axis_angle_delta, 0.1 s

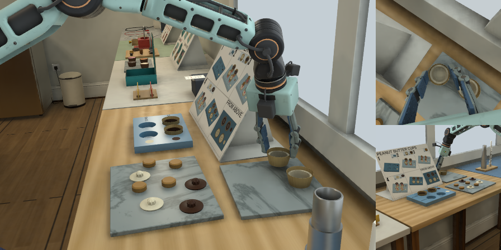R 714 -227 65, 32 17 -93, 50 -87 1, 56. Camera 149 -833 436, 44 82 -36, 87 -49 -5

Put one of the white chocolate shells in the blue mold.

position: -1.4 0.6 3.4; rotation: -0.13 0.06 0.99 2.5; gripper: 5.2
